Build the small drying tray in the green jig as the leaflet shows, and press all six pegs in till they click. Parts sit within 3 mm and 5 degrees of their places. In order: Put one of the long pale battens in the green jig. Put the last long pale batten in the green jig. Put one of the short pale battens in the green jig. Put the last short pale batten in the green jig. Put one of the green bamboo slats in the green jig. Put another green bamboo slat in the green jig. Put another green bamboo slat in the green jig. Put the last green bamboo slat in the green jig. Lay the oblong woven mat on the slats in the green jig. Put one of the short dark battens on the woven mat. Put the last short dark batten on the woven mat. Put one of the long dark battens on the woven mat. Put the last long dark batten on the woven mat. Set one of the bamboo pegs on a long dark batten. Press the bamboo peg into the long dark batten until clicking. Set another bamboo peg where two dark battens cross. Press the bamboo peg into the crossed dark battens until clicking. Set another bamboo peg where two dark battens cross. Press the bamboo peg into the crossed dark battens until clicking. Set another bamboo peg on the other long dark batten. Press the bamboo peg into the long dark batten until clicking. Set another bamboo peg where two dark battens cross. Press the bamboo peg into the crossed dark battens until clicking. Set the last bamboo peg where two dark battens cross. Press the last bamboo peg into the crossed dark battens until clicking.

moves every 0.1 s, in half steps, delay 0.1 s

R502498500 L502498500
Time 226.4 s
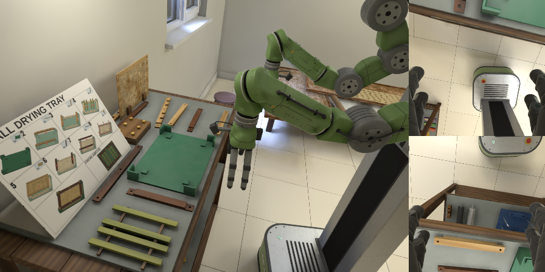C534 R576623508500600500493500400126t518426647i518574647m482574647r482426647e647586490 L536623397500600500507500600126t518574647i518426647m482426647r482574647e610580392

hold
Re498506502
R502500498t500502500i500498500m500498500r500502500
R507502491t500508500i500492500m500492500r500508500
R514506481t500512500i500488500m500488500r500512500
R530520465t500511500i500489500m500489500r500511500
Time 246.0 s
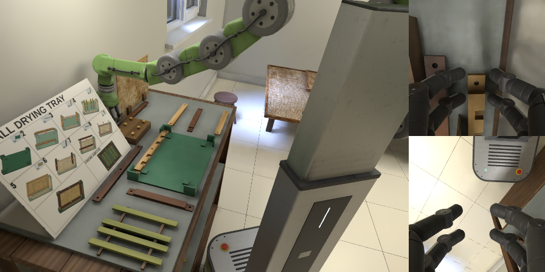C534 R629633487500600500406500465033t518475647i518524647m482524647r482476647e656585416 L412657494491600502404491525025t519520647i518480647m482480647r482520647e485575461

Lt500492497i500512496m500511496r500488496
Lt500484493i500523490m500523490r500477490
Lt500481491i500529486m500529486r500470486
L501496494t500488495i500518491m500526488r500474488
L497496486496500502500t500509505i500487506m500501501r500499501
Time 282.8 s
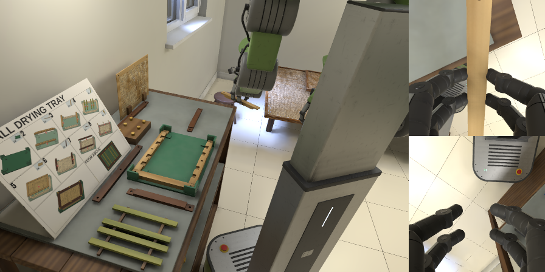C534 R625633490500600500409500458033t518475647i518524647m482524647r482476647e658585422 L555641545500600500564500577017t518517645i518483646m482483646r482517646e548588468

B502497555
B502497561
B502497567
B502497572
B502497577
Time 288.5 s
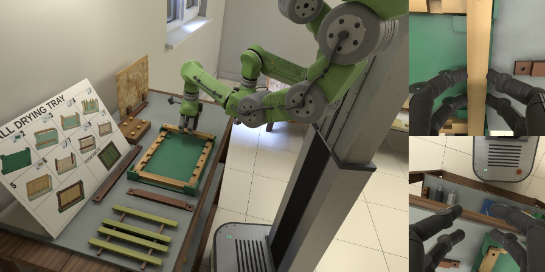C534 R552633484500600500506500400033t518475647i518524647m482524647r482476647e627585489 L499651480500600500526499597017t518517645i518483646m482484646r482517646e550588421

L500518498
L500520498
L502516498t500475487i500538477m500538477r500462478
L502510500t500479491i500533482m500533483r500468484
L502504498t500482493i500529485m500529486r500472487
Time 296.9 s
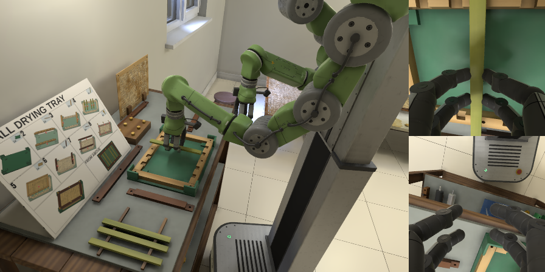C534 R552633484500600500506500400033t518475647i518524647m482524647r482476647e627585489 L491648456502599514475515404009t518512645i518487646m482487645r482513645e553598406

L528514565
L513510531
L505504511
hold
hold
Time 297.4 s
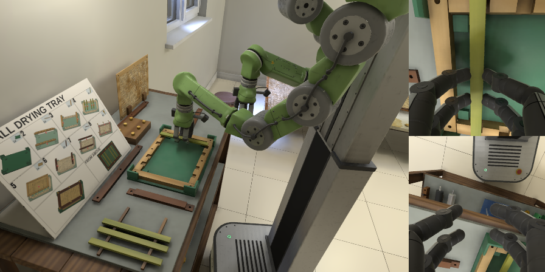C534 R552633484500600500506500400033t518475647i518524647m482524647r482476647e627585489 L495651468503599515475515404009t518512645i518487646m482487645r482513645e553598410

L500500498502500500500
hold
hold
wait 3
L500498496
hold
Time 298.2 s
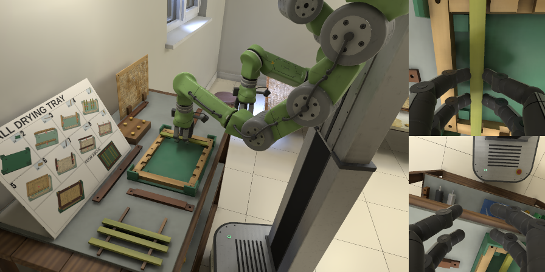C534 R552633484500600500506500400033t518475647i518524647m482524647r482476647e627585489 L495651468502599516475516405009t518512645i518487646m482487645r482513645e553598409

hold
hold
L500504498500500498500
L500510498498502496500
L500510498
L500508498
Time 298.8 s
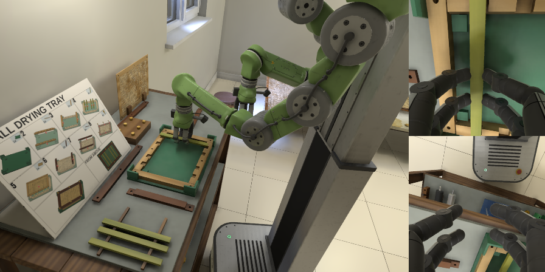C534 R552633484500600500506500400033t518475647i518524647m482524647r482476647e627585489 L495653468505599515474516405009t518512645i518487646m482487645r482513645e552598410

L502504498t500474485
L504502498
L504500496500500498500
hold
L500500496
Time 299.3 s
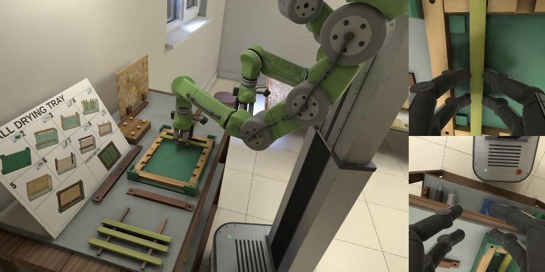C534 R552633484500600500506500400033t518475647i518524647m482524647r482476647e627585489 L495654467505599515474516405009t518512645i518487646m482487645r482513645e552598409

L500502498498500500500
L500504500494500501500
L500504502488500503500
L502506502483500504500
L502504502483500504500t500476487i500536477m500536477r500466479
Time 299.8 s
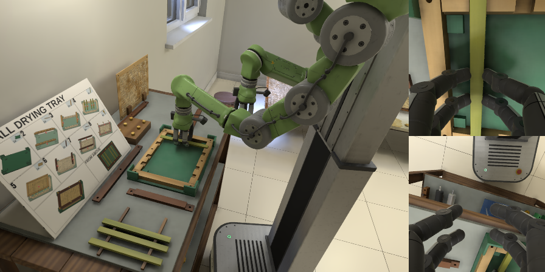C534 R552633484500600500506500400033t518475647i518524647m482524647r482476647e627585489 L495655467504599509474510404009t518512645i518487646m482487645r482512645e551597412

L502502502485500505500t500480490i500531482m500531482r500471484
L502502500490500503500t500483492i500528485m500527486r500475487
Lt500485493i500525487m500524488r500478489
Lt500487494i500522489m500522489r500480490
Lt500488495i500520491m500520491r500482492
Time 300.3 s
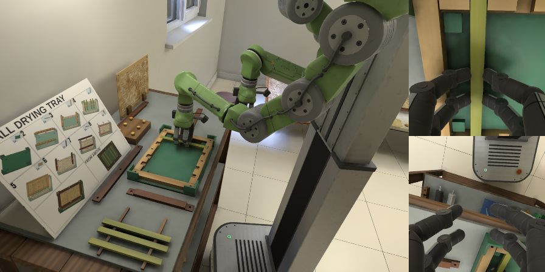C534 R552633484500600500506500400033t518475647i518524647m482524647r482476647e627585489 L495656468502600500474500403010t518513646i518487646m482487646r482513645e550595415

Lt500488495i500519491m500518491r500483492
Lt500491497i500514494m500514494r500487495
Lt500497498i500505498m500505498r500495498
L502498498t500500499i500499500m500499500r500500501
Lt500501500i500499500m500499500r500501500
Lt500501500i500499500m500499500r500501500
L500494500t500502500i500498500m500498500r500502499
L500490500t500505500i500495500m500495500r500505500
L500482498t500505500i500495500m500494500r500505500
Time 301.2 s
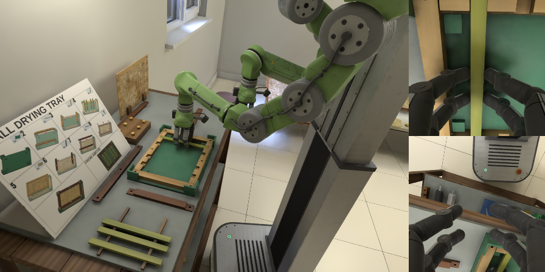C534 R552633484500600500506500400033t518475647i518524647m482524647r482476647e627585489 L495655468502600500474500403016t518516646i518484646m482484646r482516646e550595415

L502476498
L500466496i500497500
L497458492
L481464468
L466476438t500501500
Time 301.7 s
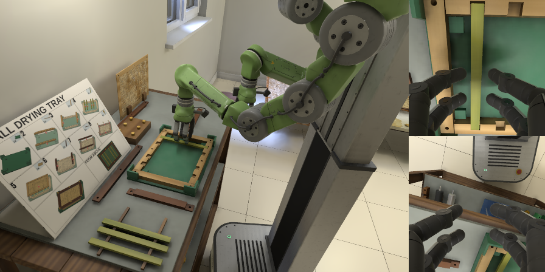C534 R552633484500600500506500400033t518475647i518524647m482524647r482476647e627585489 L495647467502600500474501403026t518521646i518479646m482479646r482521646e549594414

L450486400t500497500i500506499m500505499r500495499
L442492374500500502500t500500501i500501501m500501501r500500501
L444502360t500496499i500507498m500506498r500494498
L452506355t500501501i500498501m500498501r500502501
L459510351t500501500i500498500
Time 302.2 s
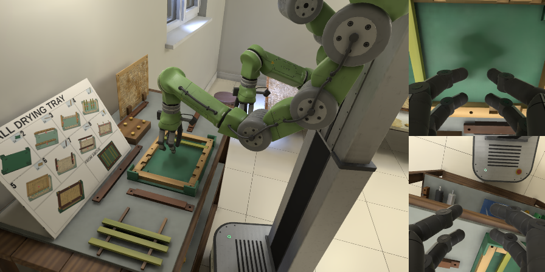C534 R552633484500600500506500400033t518475647i518524647m482524647r482476647e627585489 L482645438501600501474501403020t518519646i518483646m482482646r482518645e548596402

L465512350498498502500m500497501
L469514348
L473514349
L477514347
L481514349498500502500
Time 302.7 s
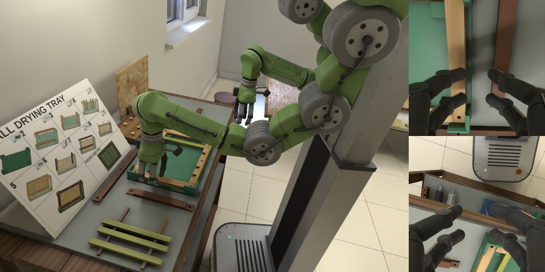C534 R552633484500600500506500400033t518475647i518524647m482524647r482476647e627585489 L473648399501600501475501403025t518521646i518479646m482480646r482520647e548597389

L482512356
L487512370
L489508404
L496508441
L498502476
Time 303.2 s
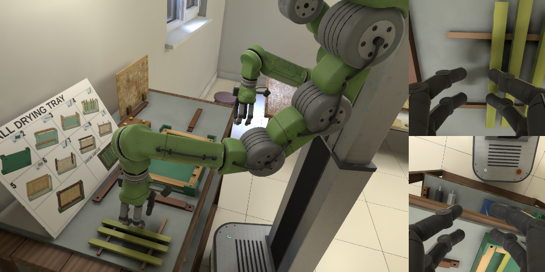C534 R552633484500600500506500400033t518475647i518524647m482524647r482476647e627585489 L470651367500600501475501403025t518521646i518479646m482480646r482520647e545596381

L501502494
hold
hold
L502498500
hold
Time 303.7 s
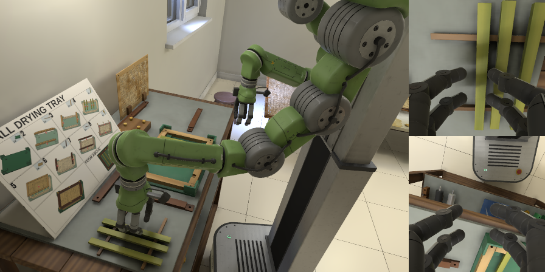C534 R552633484500600500506500400033t518475647i518524647m482524647r482476647e627585489 L470652365500600500475500403025t518521646i518479646m482480646r482520647e545596380

hold
L504498502
hold
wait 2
L500506500
L500512500
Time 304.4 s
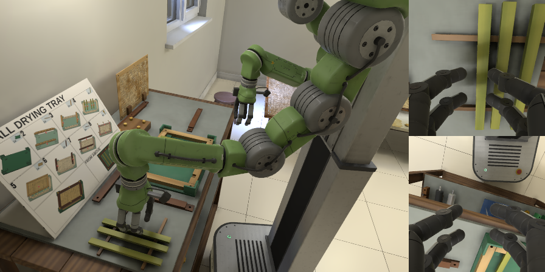C534 R552633484500600500506500400033t518475647i518524647m482524647r482476647e627585489 L470652366500600500475500403025t518521646i518479646m482480646r482520647e545596381

L500514500
L500512502
L502508504
L503502506
L505500511
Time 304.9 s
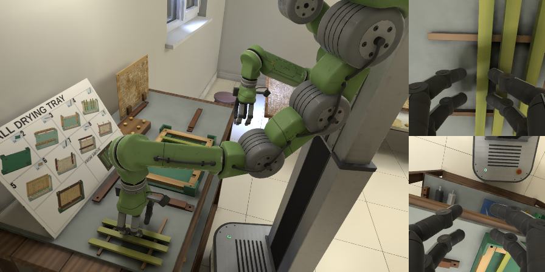C534 R552633484500600500506500400033t518475647i518524647m482524647r482476647e627585489 L470655366500600500475500403025t518521646i518479646m482480646r482521647e545597381

L507500515
L507500515
L505500511
L502500502
L500498496
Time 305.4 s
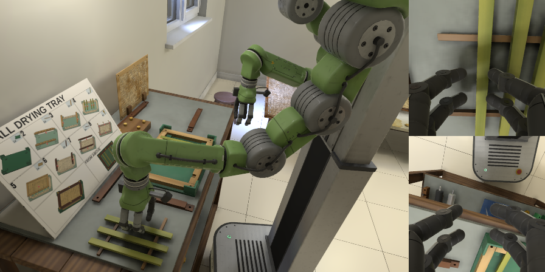C534 R552633484500600500506500400033t518475647i518524647m482524647r482476647e627585489 L471655369500600500475500403025t518521646i518479646m482480646r482521647e546597382

L501498494
L500498496
hold
hold
L502508498t500498500i500502500m500502500r500497500
L500514496t500495500i500504500m500505500r500495500
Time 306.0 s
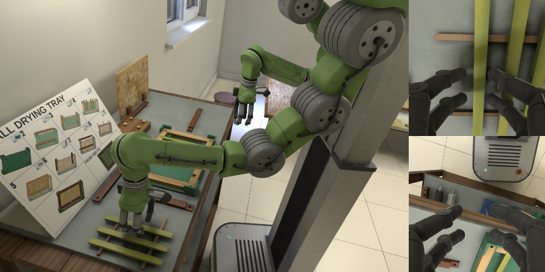C534 R552633484500600500506500400033t518475647i518524647m482524647r482476647e627585489 L470655368500600500475500403025t518521646i518479646m482480646r482521647e546597381

L500512498i500504500r500495500
Lt500495500i500504500m500505500r500495500
Lt500495500i500505500m500505500r500495500
hold
Lt500499500i500501500m500501500r500498500
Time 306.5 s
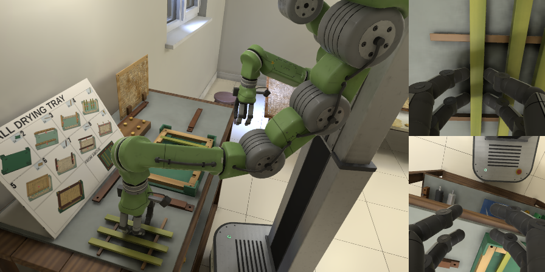C534 R552633484500600500506500400033t518475647i518524647m482524647r482476647e627585489 L470657368500600500475500403014t518514647i518484647m482485647r482515647e546597381

L502498500t500489495i500517493m500518492r500482492
L502488498t500478488i500531482m500531482r500468481
L502476502t500477487i500533481m500534480r500466479
L502464516t500479489i500530483m500531483r500469482
L506460541t500479489i500530483m500531482r500469482
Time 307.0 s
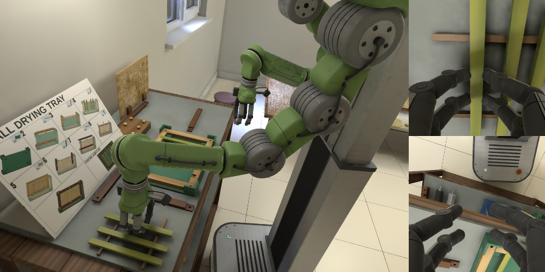C534 R552633484500600500506500400033t518475647i518524647m482524647r482476647e627585489 L470654368500600500475500403010t518512646i518486646m482487646r482512646e546597382

L510462583502500500500t500478488i500532482m500533481r500468481
L512468622504500500500
L516478644506500499500
L517484650508500497500
L523488653510500497500
